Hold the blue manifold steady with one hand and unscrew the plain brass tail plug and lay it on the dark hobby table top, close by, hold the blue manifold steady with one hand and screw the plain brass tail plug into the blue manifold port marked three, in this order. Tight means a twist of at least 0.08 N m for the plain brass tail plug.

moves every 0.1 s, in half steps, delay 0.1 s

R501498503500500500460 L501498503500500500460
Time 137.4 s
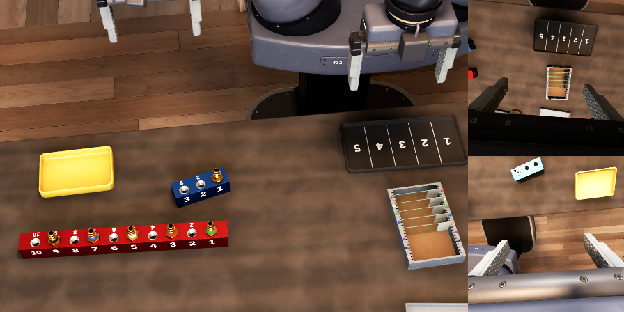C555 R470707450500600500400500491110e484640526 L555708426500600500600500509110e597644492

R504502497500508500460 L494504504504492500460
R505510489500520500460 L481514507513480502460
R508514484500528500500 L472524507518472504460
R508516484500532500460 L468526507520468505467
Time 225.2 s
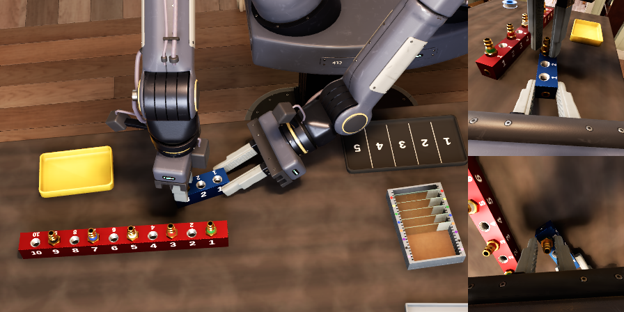C555 R477759415500600500513500599025e479652478 L491764422415541468465500594030e582676461

R501498503500386500500
R501498503500382500500
R504498502500382500500
R504498502500382500500
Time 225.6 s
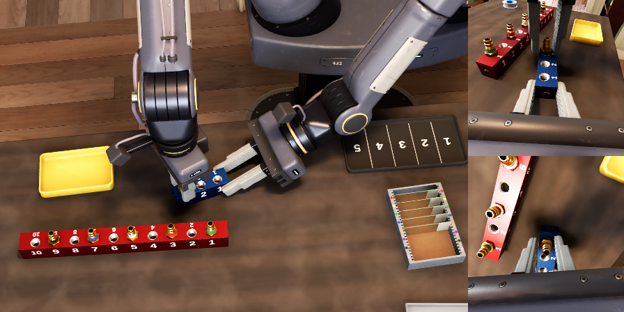C555 R477759415500600500439500579025e474654479 L491764422415541468465500594030e582676461

R502498501500380500500
R502498501498384499500e473512505
R501498503498380499500
R501498503500382500500
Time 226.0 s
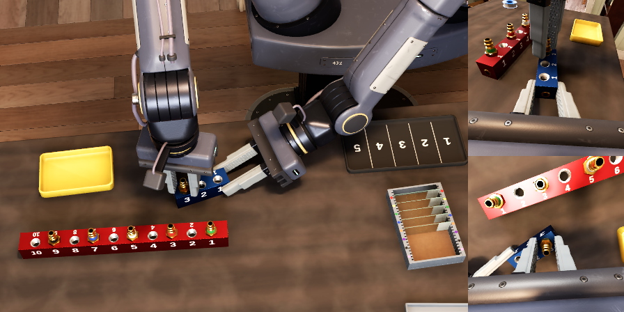C555 R477759415500600499400500508025e470656480 L491764422415541468465500594030e582676461

R501498503500380500500
R504498502500384500500
R503498504500382500500
R502498501500382500500e475518501
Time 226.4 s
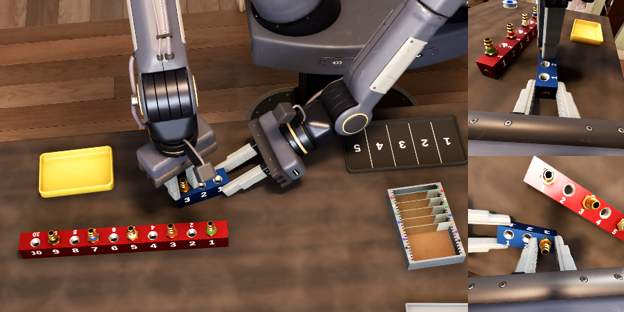C555 R477759415501600500421500439025e466658481 L491764422415541468465500594030e582676461

R499498502500380500500
R501500503500380500500
R503498504500382500500
R502498501500382500500
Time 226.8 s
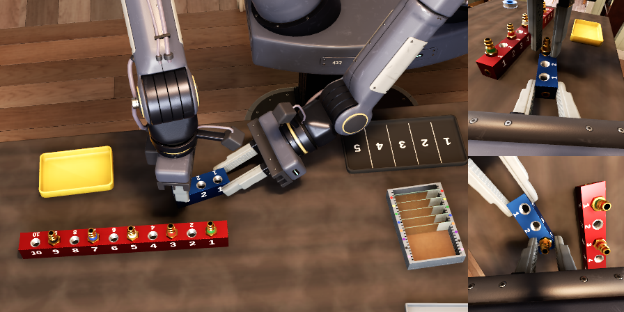C555 R477759416500600501503501400025e461661482 L491764422415541468465500594030e582676461

R502498501498380499500e474522503
R502498501498390499475
R501498503500430500500
R503498504500470500500
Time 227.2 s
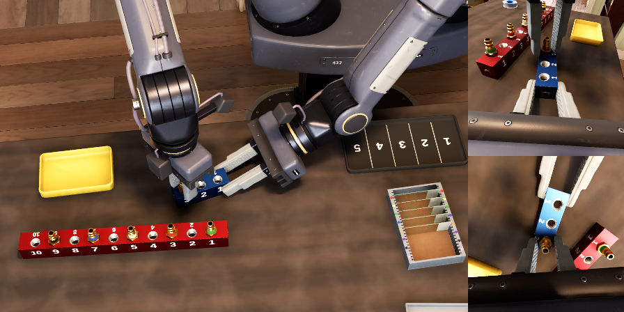C555 R477759416500600500573500432025e457665482 L491764422415541468465500594030e582676461

R501498503
hold
R502498501500500500500
hold
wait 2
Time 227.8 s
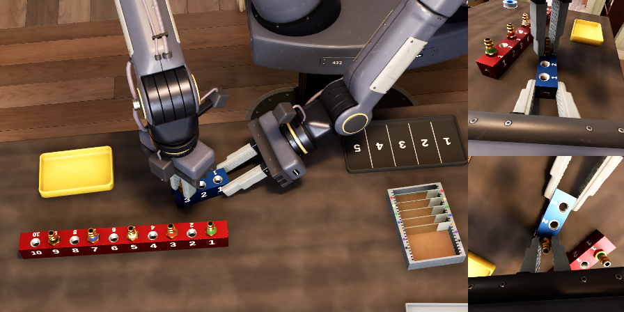C555 R477759416500600501577500436016e456665482 L491764422415541468465500594030e582676461

R502498501500546500500
R502498501500594500500
R502498501499616502500
R503498504499618502500e518486495
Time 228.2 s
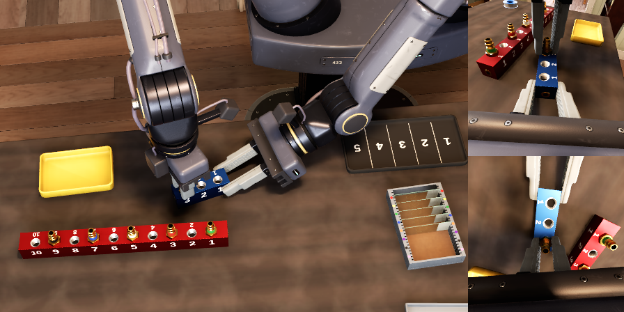C555 R477759415501600501545500411016e458664482 L491764422415541468465500594030e582676461

R503498504500620500500
R501498503500620500500
R502498501500620500500
R502498501500618500500
